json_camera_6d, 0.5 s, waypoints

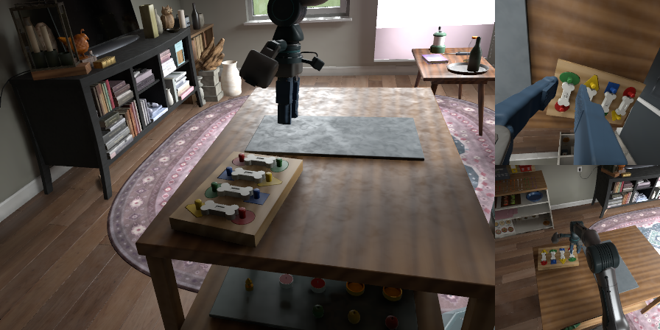R 91 -112 955, 1 93 36, -41 34 -85, 34. Base. Camera 529, -8 -88 -47
{"arm": {"position": [0.091, -0.112, 0.955], "rotation": [0.914, 0.136, -0.383, -0.407, 0.338, -0.849], "gripper": 0.034}, "base": [0.000, 0.000, 0.000]}

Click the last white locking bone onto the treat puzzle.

{"arm": {"position": [0.105, -0.122, 0.946], "rotation": [0.913, 0.128, -0.388, -0.408, 0.337, -0.848], "gripper": 0.034}, "base": [0.000, 0.001, 0.000]}
